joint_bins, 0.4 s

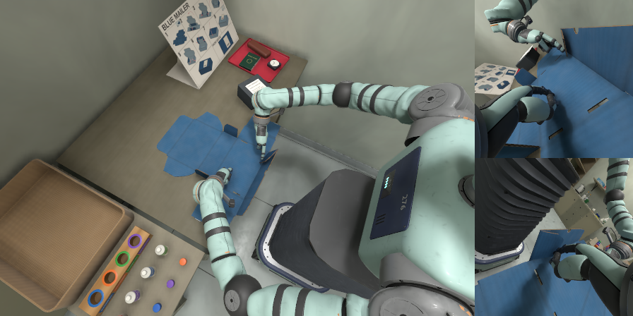R joints 39 39 -38 82 116 -98 -52, 433 -163 781, 0 0 -100, -39 92 0, 0, tips 28 66 80, 24 92 102, 4 34 54. L joints 50 28 -56 72 96 -58 -31, 494 32 756, 0 -5 -100, -17 98 -4, 0, tips 28 -66 79, 24 -92 101, 4 -34 54. Torso joints 260. Base. Camera 354 274 1574, 16 -40 -91, -89 -46 5

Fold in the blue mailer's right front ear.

128 128 128 129 127 129 128 0 128 128 128 129 130 127 128 128 128 128 128 128 128 128 128 128 2 128 128 128 128 130 129 128 128 128 128 128 128 128
